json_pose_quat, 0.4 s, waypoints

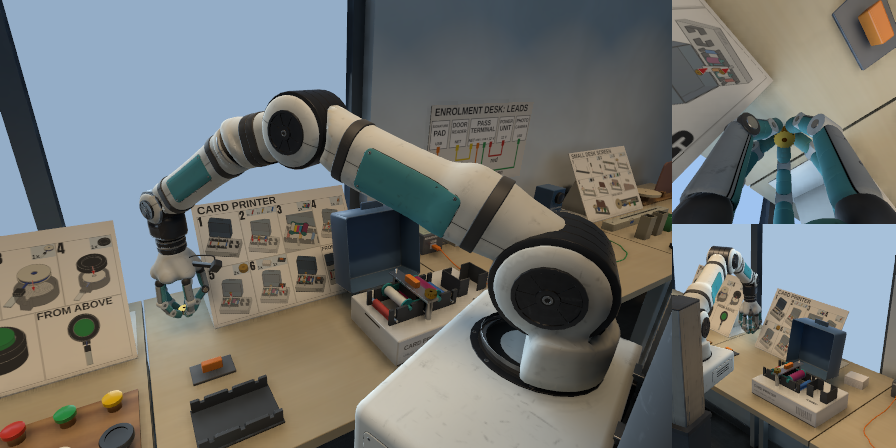R 735 148 65, -2 -3 -100, 38 92 -3, 21, tips 0 -16 147, 16 -5 147, 11 15 146, -12 16 146, -17 -5 146. Base. Camera -18 434 567, 64 -67 -37, -72 -69 1
{"arm": {"position": [0.735, 0.148, 0.065], "rotation": [0.007, -0.196, -0.980, 0.015], "gripper": 0.021, "thumb": [0.000, -0.016, 0.147], "index": [0.016, -0.005, 0.147], "middle": [0.011, 0.015, 0.146], "ring": [-0.012, 0.016, 0.146], "little": [-0.017, -0.005, 0.146]}, "base": [0.000, 0.000, 0.000]}

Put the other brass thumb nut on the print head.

{"arm": {"position": [0.618, 0.056, 0.108], "rotation": [0.003, 0.031, -0.999, 0.017], "gripper": 0.006, "thumb": [0.000, -0.006, 0.141], "index": [0.001, 0.000, 0.138], "middle": [0.002, 0.003, 0.138], "ring": [-0.002, 0.004, 0.139], "little": [-0.002, -0.002, 0.138]}}
